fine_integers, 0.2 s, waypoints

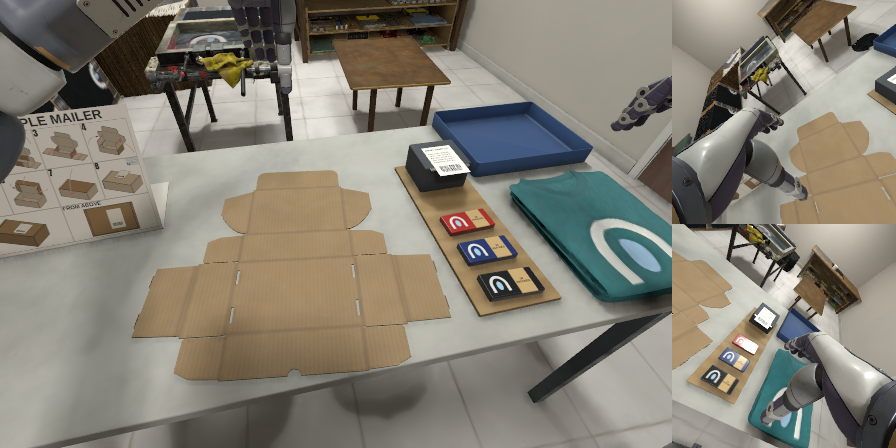R 391 -487 325, 2 1 -100, 100 2 2, 96, tips 15 -12 123, 21 106 124, 4 106 125, -13 107 122, -28 104 102. L 624 -41 369, 0 0 -100, -100 0 0, 96, tips 15 12 123, 21 -106 124, 4 -106 125, -13 -107 122, -28 -104 102. Base. Head -12 46. Camera 129 -17 552, 68 -14 -72, -21 -98 0
39102,-48682,32517,21984,22368,386,9600,1495,-1202,12307,2112,10563,12425,395,10632,12533,-1255,10667,12163,-2813,10436,10223,62357,-4144,36900,22217,-22204,5,9600,1508,1198,12309,2107,-10567,12423,400,-10621,12529,-1251,-10688,12155,-2812,-10440,10220,0,0,0,-2085,8031

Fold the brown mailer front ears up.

40371,-47666,32259,21131,22802,1625,9600,1492,-1200,12307,2112,10562,12425,393,10631,12533,-1256,10666,12164,-2814,10435,10224,62366,-4150,36895,22218,-22203,3,9600,1508,1198,12309,2107,-10567,12423,400,-10621,12529,-1251,-10688,12155,-2812,-10440,10220,-1,-6,-1,-2088,8031
